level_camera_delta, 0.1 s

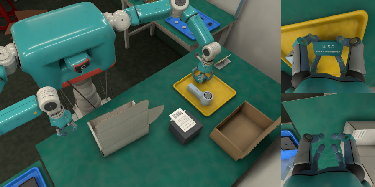R -316 800 390, 3 100 -4, 97 -4 -23, 31, tips 0 -22 123, 22 0 123, 0 22 123, -22 0 123. L 361 911 778, 0 100 0, 30 0 96, 60, tips 0 37 123, 39 0 123, 0 -37 123, -38 0 123. Base. Camera 941, 0 81 59, 100 0 0

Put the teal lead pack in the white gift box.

R499500500500500500501t500500500i501500500m500500500r500500500 L496452498500500500485t500491498i489501498m499512498r514501497 B500500500
